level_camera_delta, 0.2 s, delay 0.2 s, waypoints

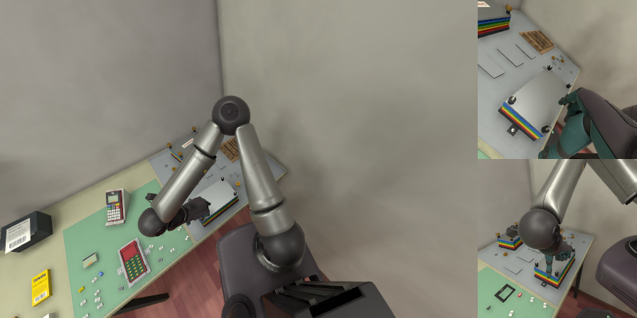R -162 653 220, 0 100 0, 68 0 73, 64, tips 16 -7 124, 15 100 125, 7 43 74, -10 40 66, -21 39 59. Base. Camera 1638, 0 80 61, 100 0 0

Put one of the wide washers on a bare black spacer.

R448520564500486501471t500522484i500482488m500500500r500500499l501500499 B500500500
